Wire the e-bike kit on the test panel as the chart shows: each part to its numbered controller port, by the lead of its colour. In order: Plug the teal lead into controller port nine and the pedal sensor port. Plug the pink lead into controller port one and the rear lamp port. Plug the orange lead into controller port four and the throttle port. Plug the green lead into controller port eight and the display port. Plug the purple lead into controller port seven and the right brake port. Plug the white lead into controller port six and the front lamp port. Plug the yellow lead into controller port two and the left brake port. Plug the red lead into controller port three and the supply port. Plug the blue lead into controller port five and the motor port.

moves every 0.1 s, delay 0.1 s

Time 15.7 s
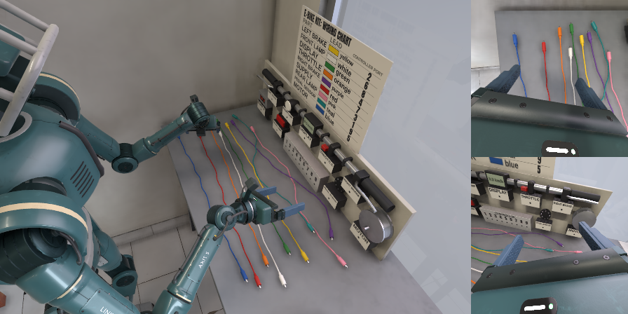C544 R539673387586524545551463423110e455682302 L467697489496582557600500507110e405685438

R498508488495520514500e495506537
R500510479500524516500
R500513471506528517500
R498517465510532518500
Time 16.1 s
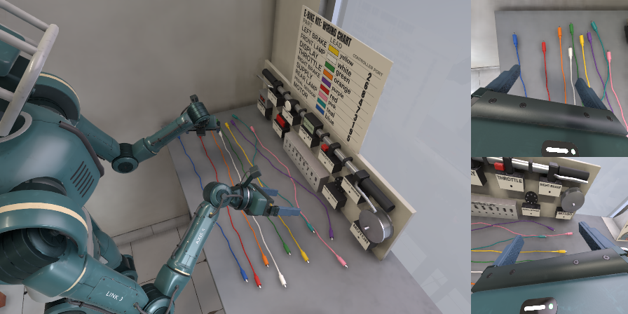C544 R538677383588544518535465413110e453685317 L467697489496582557600500507110e405686438

R496520460513536517500e494500524
R493521459514538514500e496499519
R490519461513537512500e497499515
R488518467512534510500e497499513
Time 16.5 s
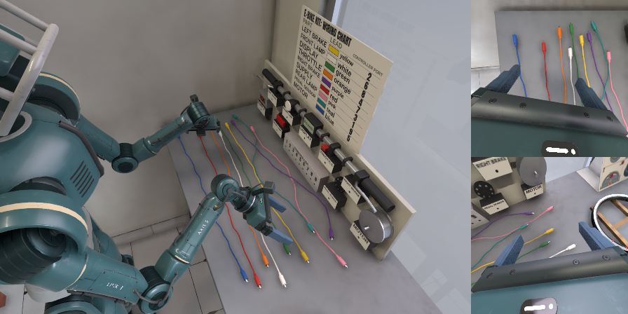C544 R537684369578562490501483401110e450685327 L467697489496582557600500507110e405685438

R488516471510531507500e497499511
R487515476508527506500e497500509
R487513479506524505500e497500508
R487510482505522504500e498499507
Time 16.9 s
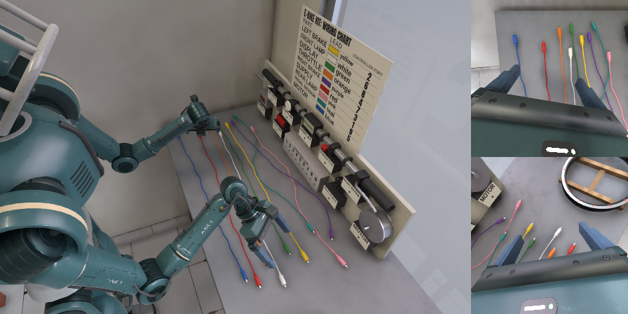C544 R532692354557576467452498412110e449685332 L467697489496582557600500507110e405685438

R488508486504519503500e498499506
R490507489503515503500e499500505
R492506492502512502500e499500503
R494504494502509501500
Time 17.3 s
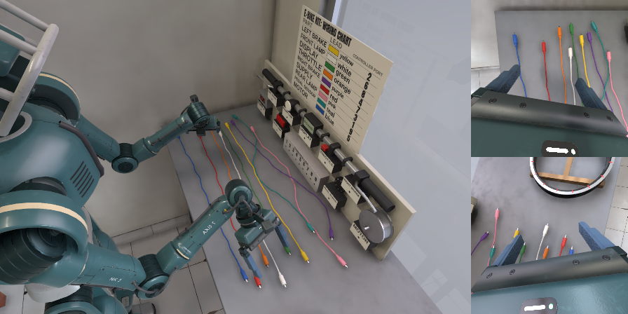C544 R527696348542581458430500429110e448685335 L467697489496582557600500507110e405686438

R496503496501506501500
hold
R499500500
hold
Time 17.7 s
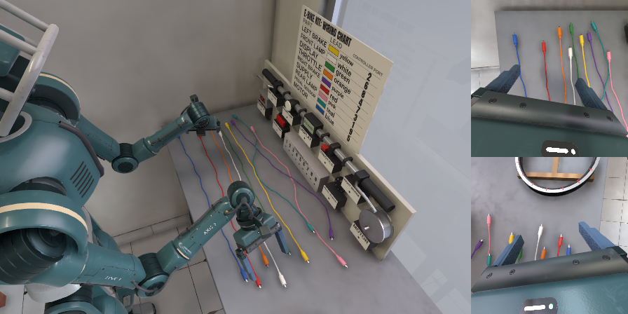C544 R525697346537582456423500436110e447685335 L467697489496582557600500507110e405686438

R500500500
hold
B503501500
B512503500
B526506500
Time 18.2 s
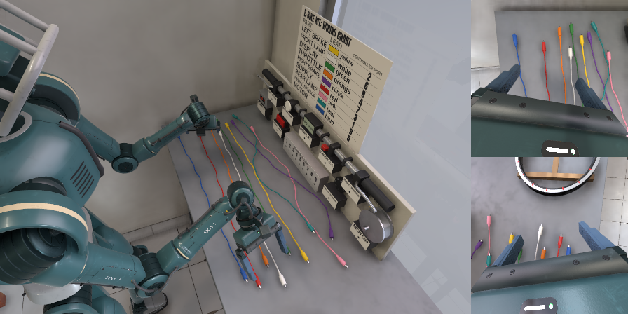C544 R525697346537582456424500436110e448685336 L467697489496582557600500507110e405686439

B540509500
B551511499
B558512499
B561513500
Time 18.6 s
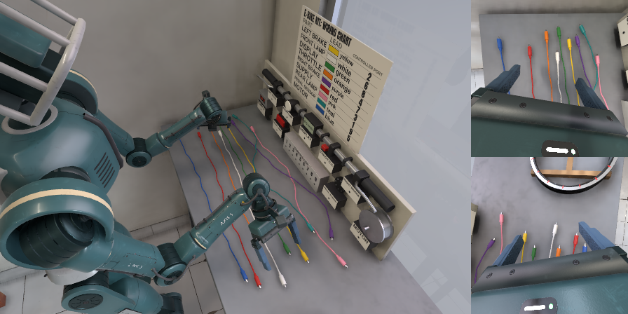C544 R537697355537582456424500436110e460685344 L479697498496582557600500507110e418686447

B559513500
B553512500
B544510499
B531507500
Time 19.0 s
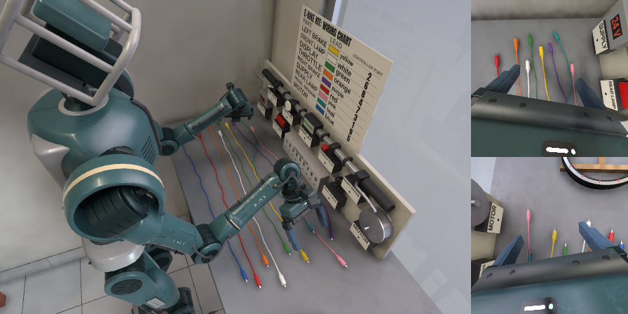C544 R558697369537582456423500436110e481685358 L501697512496582557600500507110e438686461

B515503500
hold
hold
hold
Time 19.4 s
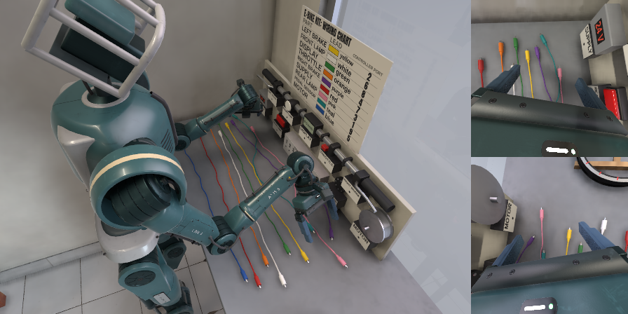C544 R566698374537582456423500436110e488685363 L508698517496582557600500507110e446685466

hold
hold
hold
R500500501500500500460 L500500501500499500460
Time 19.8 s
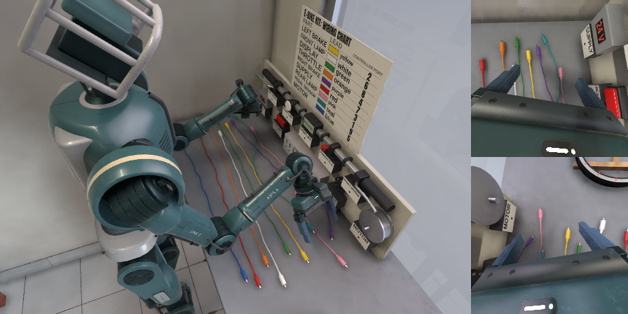C544 R565697373537582456423500436110e488685363 L507697517496582557600500507110e445686466

R500502505500501500460 L499502506500496500460
R499505511500503500460e497498513 L498505511500493500460
R499507516500504499460e496496517 L496507517500489500460
R499508520499504499460 L495508521500486500460
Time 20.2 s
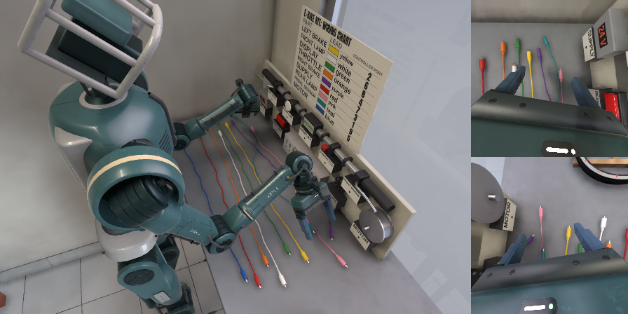C544 R565698375536582456423500437093e487684365 L507698518494582557599500511091e447685466

R499510523499505499460 L495508524500485500460
R498513526499506500460 L495510525500484500460
R498514527500507500462 L495510526500483500464
R498515526501508500500 L495511526501483500500
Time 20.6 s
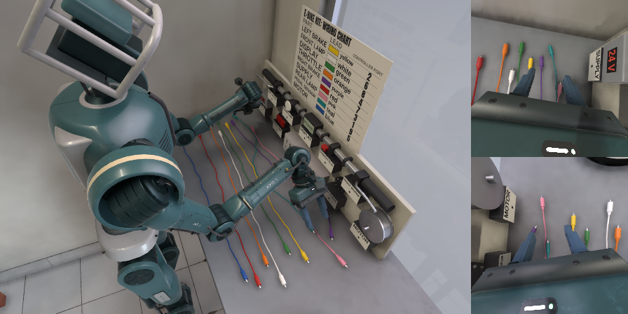C544 R565702383534581452418500442057e487681373 L505701527483582554595500530055e451681470

R498517523501508500500 L495512526501484500500
R498519520501507500500 L496515525500484500500
R499520515501505500500 L496519524500485499500
R499518510500503500500 L496523521500488499500
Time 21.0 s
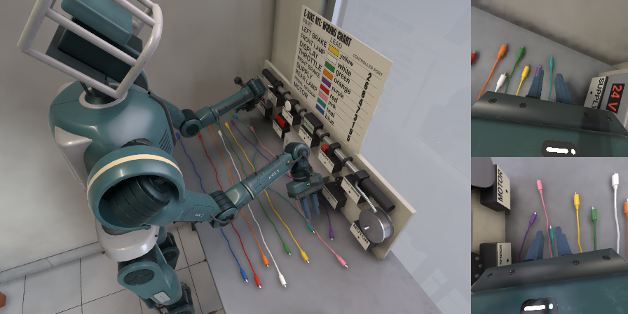C544 R564710395527582449412500453024e489676380 L503707539468582548583500555024e457675476

R499516506 L497523515500492500500
R500512504 L498519510500495500500
R500507502 L499512505
L500505502
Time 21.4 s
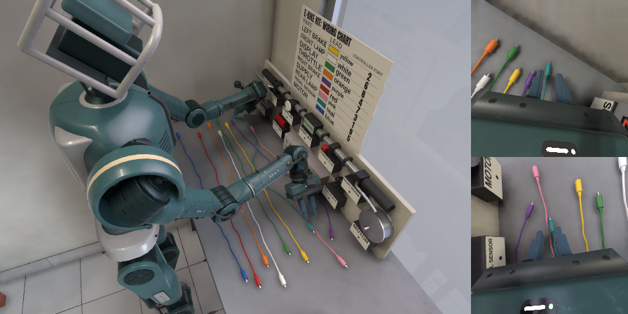C544 R563717398525582448410500456024e490675382 L502716546462582543575500566024e461669481

hold
hold
R500501497500501500500 L498501501
R501503494 L497502502
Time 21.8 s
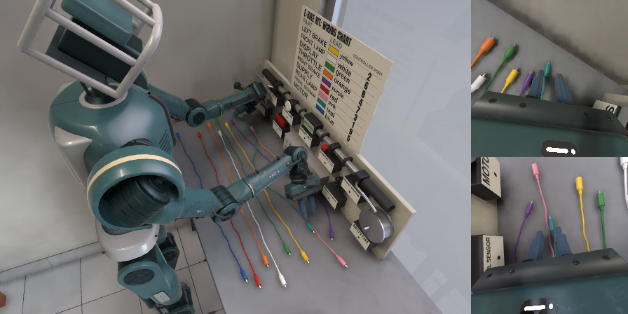C544 R563718398525582448410500456024e489675382 L502718547462582543575500567024e461669481

R501504492 L496503502
R500504493500501500500 L496504502
R499505493 L496504502
R500506494 L496505502
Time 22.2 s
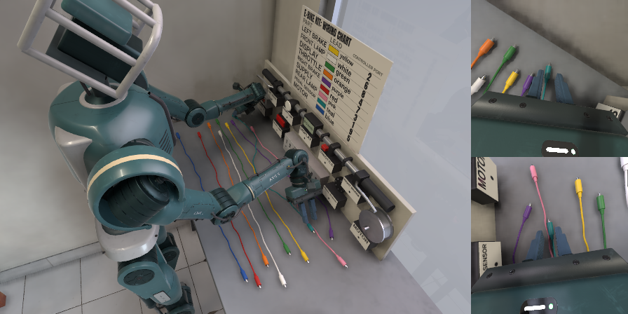C544 R564719396525582448410500456024e489676381 L500719548462582543575500566024e460669481

R500507495 L497505502
R499507497 L498505501
R497506498 L499505501
R495505497501500500500 L500506500
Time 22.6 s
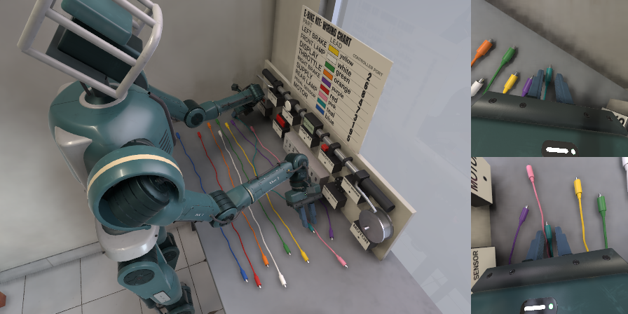C544 R563722393524582448410500457024e489677380 L499721548462582543575500566024e459670481

R494504497 L500506500
R494504497 L500506500
R496504498 L500505501
R498505499 L500504501
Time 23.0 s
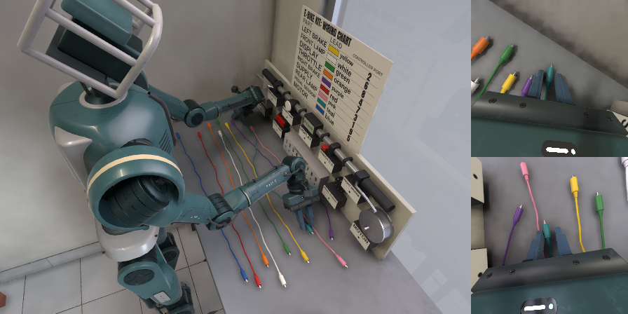C544 R561723392525582449410500457024e486679378 L499724548462582543575500566024e459670482

R499504500
hold
hold
L500501499500500500500
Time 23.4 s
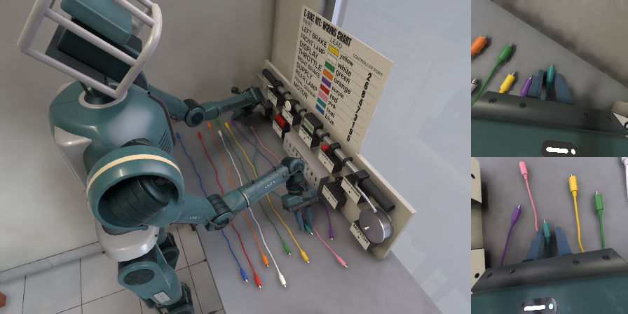C544 R561724392525582449410501457024e486679378 L499724549462582543575500566024e459669482

R500503500
R502503500499500502500 L500501500500499500500
R504502500 L500501501500498500500
hold
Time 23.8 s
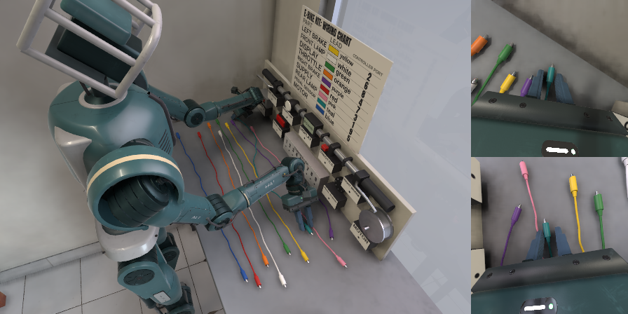C544 R561724392525582448410500457023e486679378 L499724549462582543574500567024e459670482

R503503499
hold
R502502499500500501477 L500501501500500500476
hold
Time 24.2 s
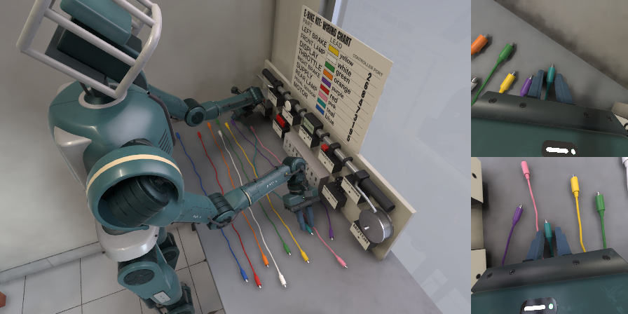C544 R562724392524582448410500457023e487678379 L499724549461582542574500568024e460669482

hold
R499503499 L500501501
hold
hold
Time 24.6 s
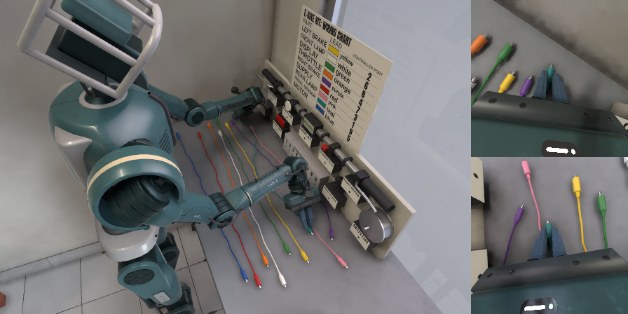C544 R562724392524582448410500457012e488678379 L499724549461582542573500568012e460669482

Re503501497
Re506501493
Re508501490
R498501499 L500498500500501500500
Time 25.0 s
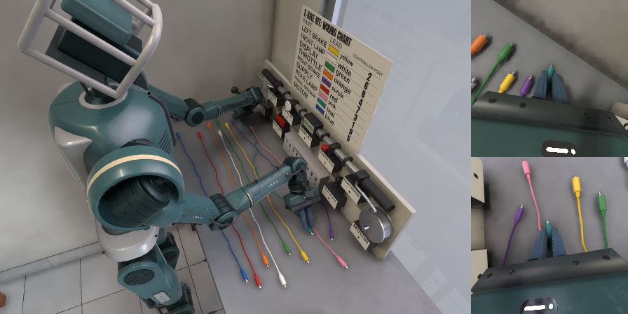C544 R562724392525582448410500457012e488678377 L499724549461582542573500568012e460669482

R497498499500499501500 L500492498500504500500
R496493500500497501500e498505494 L499484496500508500500
R495487501500494500500 L496478493500511500500
R494483502500492500500 L493477490500514500500
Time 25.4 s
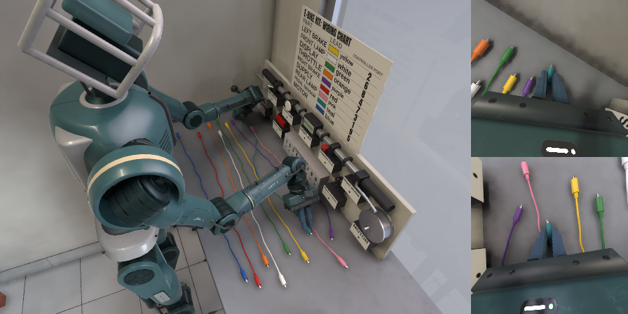C544 R561723392525582449411499455012e489680375 L499721548464582545577499563012e457673480

R492484503500491500500 L489482488500516501500
R491486502499490500500 L486488487500518501500
R490490501499489500500 L484491486500519501500
R489491500499488500500 L483492486500518500500
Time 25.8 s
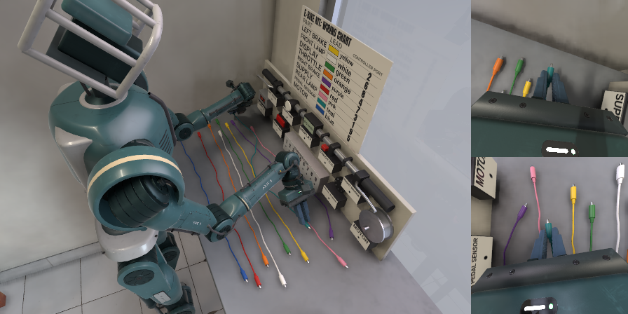C544 R558716393532582452417499444012e485683372 L494713543475582552590499544012e446682475

R487492500499488499500 L483493486500518500500e464515494
R486493500499488499500 L484495485500518500500e463513496
R485495500499488499500 L485496484499518501500e465511495
R484495500499488499500 L488496481499518501500
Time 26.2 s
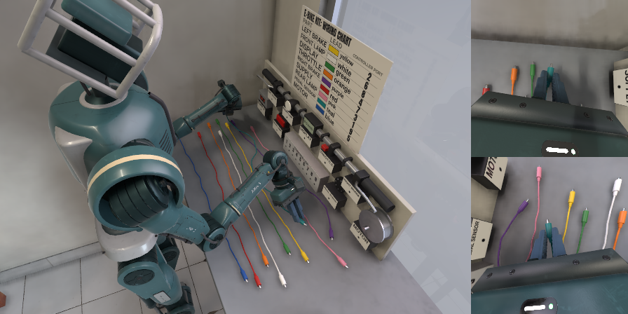C544 R553712393541581457429499430012e480687366 L487710537490582557598499518012e431689472

R483495500499488499500 L490495477500518500500
R481495499499488499500 L494496473500518500500
R480495498499488499500 L499497468500519500500
R480495496499488500500 L506497463500518500500
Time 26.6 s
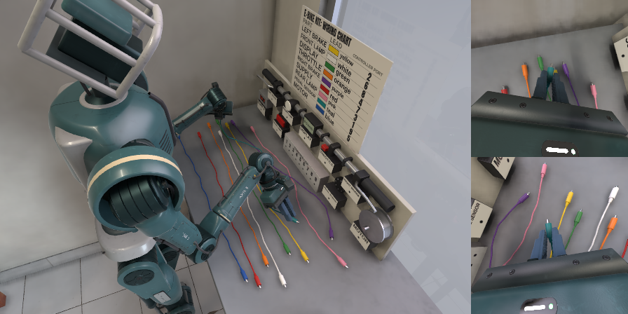C544 R547710393548580464440499420012e474691359 L483708529503582557600500495012e418693468

R482494493500488501500e483506481 L512498456500517500500
R489495487501488502500e486505479 L519498452500516500500
R501496481502489503500 L523499451500515500500
R511498479502489504500 L525500450499513500500
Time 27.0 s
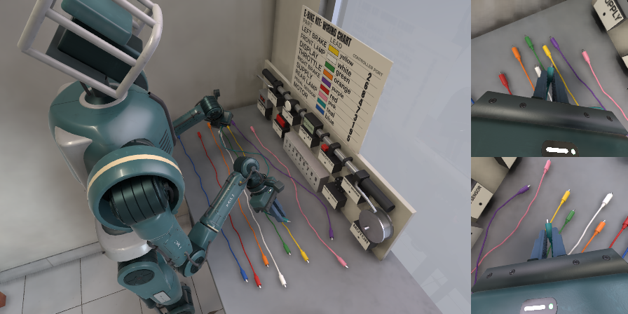C544 R538707390555580474458499409012e467694351 L488707510520581555594500467012e412694462

R516499483501489503500 L525500451499513500500e509501489
R516500488500488502500 L526499451500513500500e511501490
R517500493500488501500 L526499451500513500500e513500488
R517501495501488500500 L526499450500513500500e515500486
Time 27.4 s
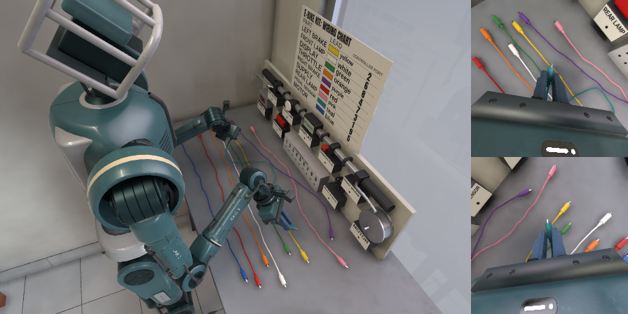C544 R544707383555582484474499403012e469694342 L498706489529582550586500449012e415695457

R517502498501488500500 L525499451500513500500e515499486
R518502500500487500500 L526500450500513500500e517499491
R519501501500488500500 L527500452500513500500e520497499
R519502503501488500500 L530501454500513500500e524496500
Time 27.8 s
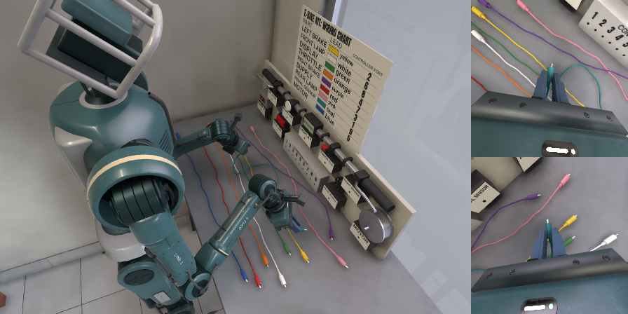C544 R551707382556582495491499400012e473693337 L509706468538582544575500434012e422695452

R520502505501488500500 L534502457499513500500e527494499
R520503506500487500500 L539504461499513500500e530492497
R521503507500487500500 L544506468499513500500e533490496
R521503508500488500500 L548508476499513500500e535488500
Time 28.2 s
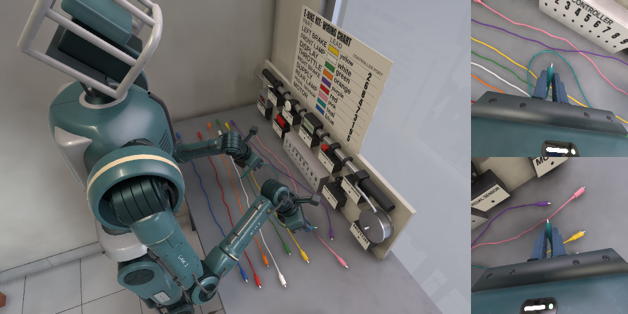C544 R558707384556582504507500400012e479690333 L521707452544582537563500423012e433692451

R520503509501488500500 L551509484500512500500e537485504
R518503509501488500500 L551510490500511500500
R517502507500490500500 L550510493499510499500
R515501505500492500500 L545509495499509499500
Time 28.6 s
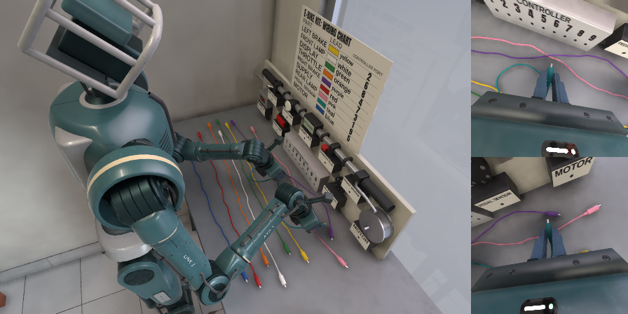C544 R568709388554582515527500404012e486688332 L544711442550582528547501412012e449686451

R511502505500493500500 L536507497499507500500
R507501503500495500500 L525505498499505500500
R503500502 L511502500
hold
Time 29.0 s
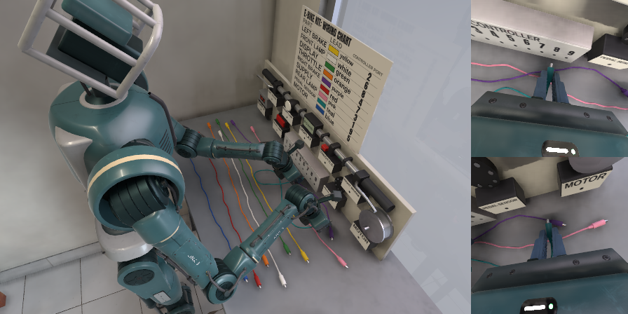C544 R573710390553583520537500407012e490686333 L560714441553582522538500407012e460679450

hold
hold
L504502494
L507504488
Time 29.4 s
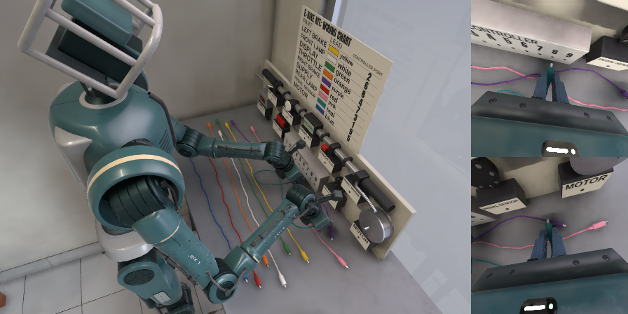C544 R573709390553583521537500407012e490686333 L561714441553582521537500407012e460678450

L509504485
L509505487
L509506493
L508507499
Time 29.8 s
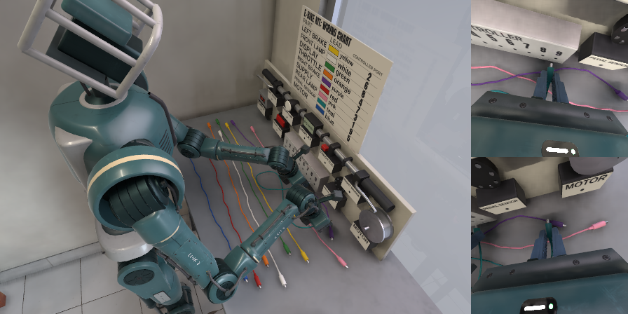C544 R573709390553583521537500407012e490686333 L564716435553582521537500407012e463676446

L506505502
L505501502
L504499502
L504500502501500500500
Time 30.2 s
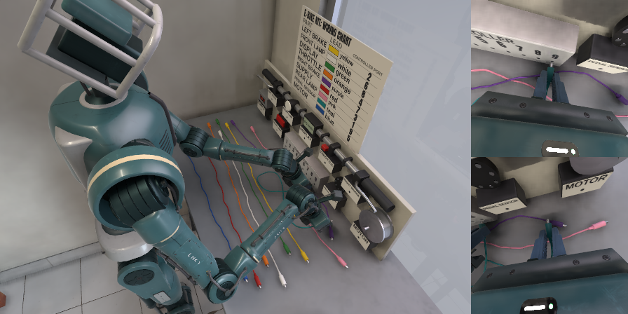C544 R573709390553583521537500407012e490686333 L567718435553582521537500407012e466673446

L505500502
L506499503
L507499503500500499500
L508499504
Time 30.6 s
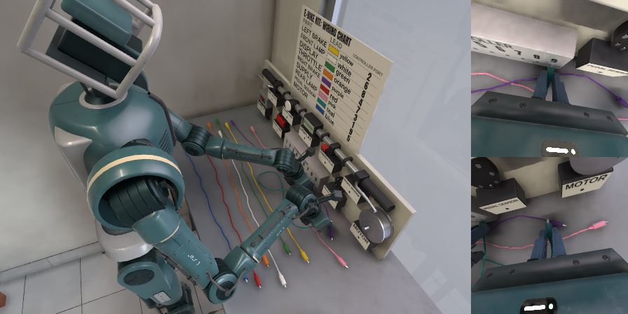C544 R573709390553582521537500407012e490686333 L568718436553582522537501407012e467672445

L510499504
R501501500 L511499505
L509499504
hold
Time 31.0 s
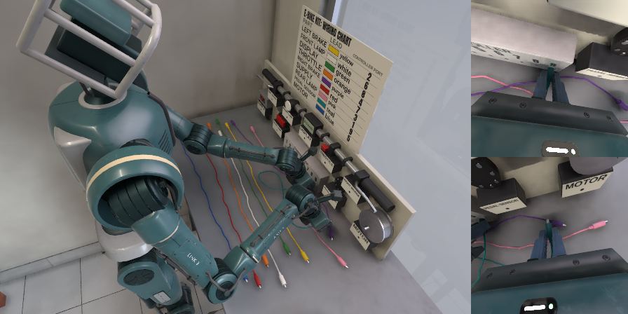C544 R573709390553582521537500407012e490686333 L570718436552583521537501407012e469670445

hold
L506499503
L503499502
L501499501
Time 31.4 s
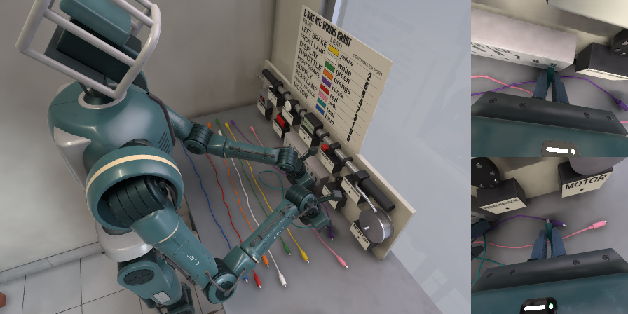C544 R573709390553582521537500407012e490686333 L570718436552583521537500407012e469670445

L499499500
L498499500
hold
hold
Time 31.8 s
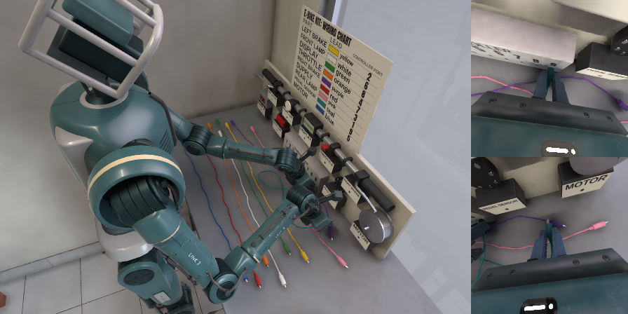C544 R573710390552583521537500407012e490686333 L570718436553582521537500407012e468671445

L499499500500499500514
L500499500500499500508
L500499500500500500500
L500499500
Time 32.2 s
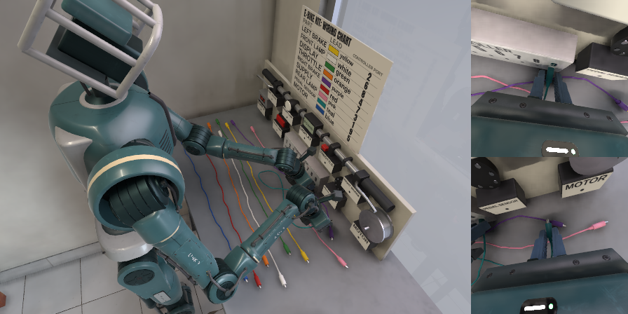C544 R573709390553583521537500407012e490686333 L570718437554582522538500407023e468671445

R500501504 L495494499
R500501508 L488487496
R500501512 L477482496500498500500
R501501514 L467480498500496500500
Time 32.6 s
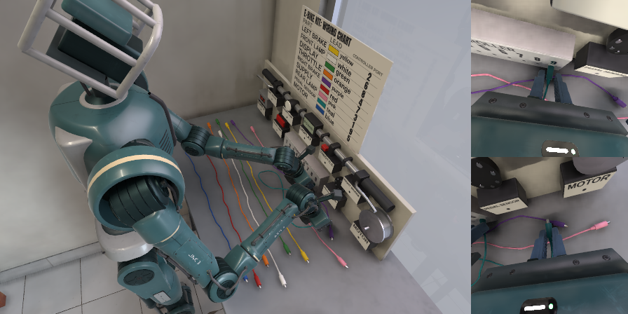C544 R573710391552583521537500407012e490686334 L567715436554582521537500407020e466673446

R501501516500499499500 L456485504500494501504e471524508
R501501518 L449490508500492501500e466525510
R500502517 L446493511500490500500
R500502516 L446493511500490500500
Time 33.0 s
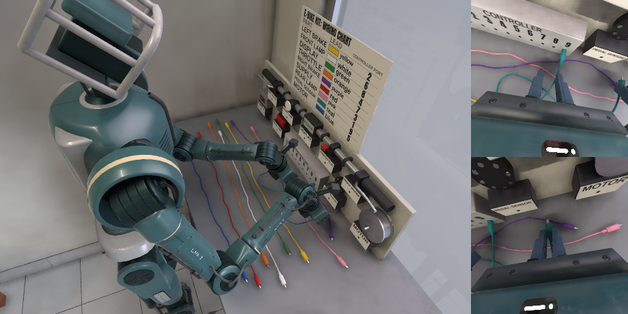C544 R574711398553582521538500407012e492686339 L550708437552582525544500410024e454683449

R500501515 L447493511500490501500
R501501513 L451494511500491501500
R501501511501500499500 L459495509501493501500
R500501508 L470496506501494500500
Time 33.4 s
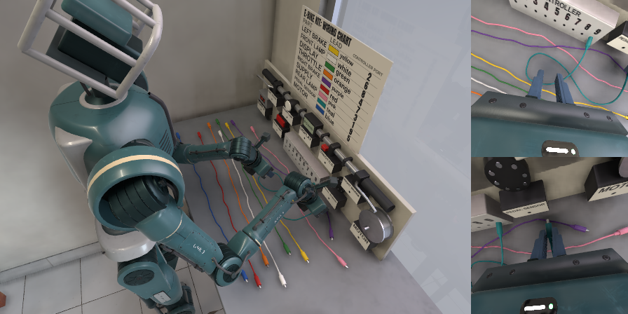C544 R574711404553582521538500407012e493685343 L528705441548582532556499417024e439690450

R500500504 L483498503
hold
L500501501500500501500
hold
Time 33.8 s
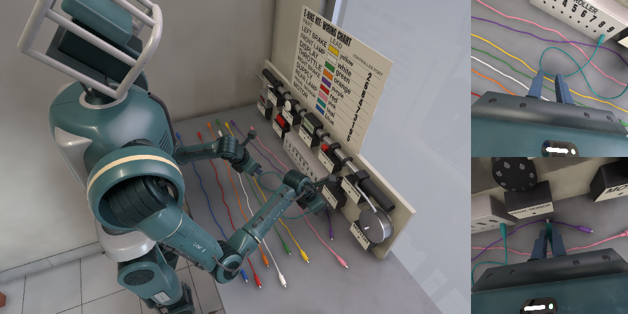C544 R574711406554582522537500407012e493685345 L520704443546582535560500420024e433692451

hold
R499500506500500499500
R498500511501501497500
R497500515501501496500
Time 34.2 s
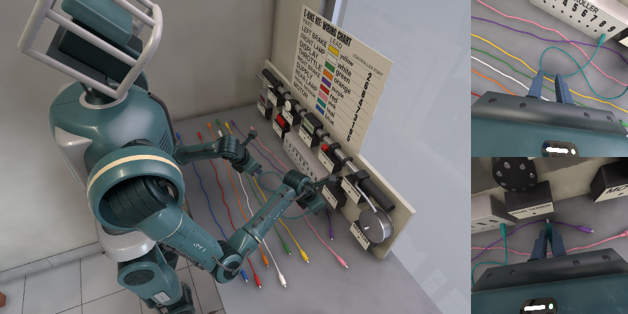C544 R574711406554581522537500407012e492685345 L520704443546582535560500420024e433692451

R498500513501501496500
R501500510
R504501507
R506501504
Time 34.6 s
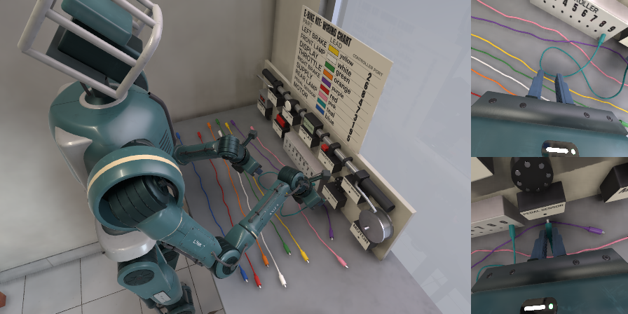C544 R573712412558578522536500407012e491686348 L520704443546582535560500420024e433692451

R506501502
R505500501
R504499501
R504499502
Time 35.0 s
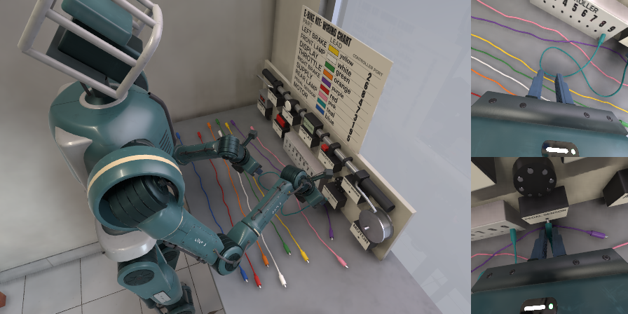C544 R576712413558578522536500407012e493685350 L520704443546582535560500420024e433692451

R505500502
R507500502
R509500503
R510500504
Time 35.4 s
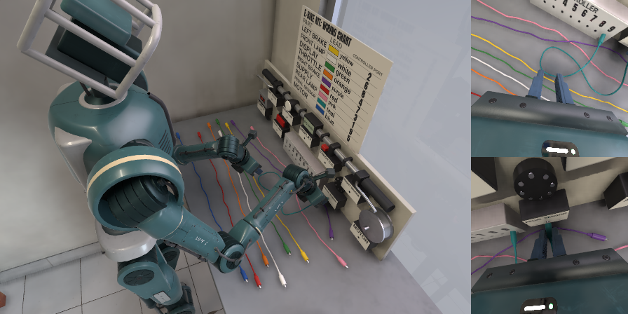C544 R577712414557579522536500407012e494684351 L520704443546582535560500420024e433692450

R512499504
R509499503
R509499503
hold
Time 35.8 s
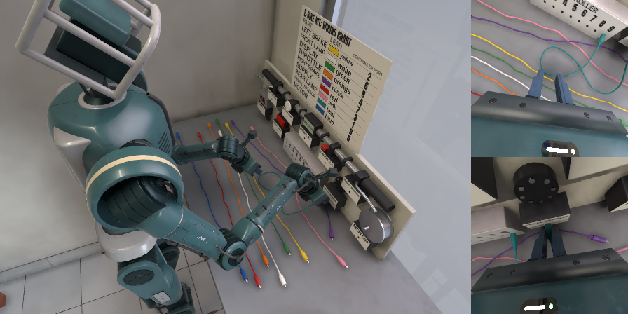C544 R578712415556580522536500407012e495683352 L520704443546582535560500420024e433692450

hold
R506499502
R504499501
R501499500
R499499499
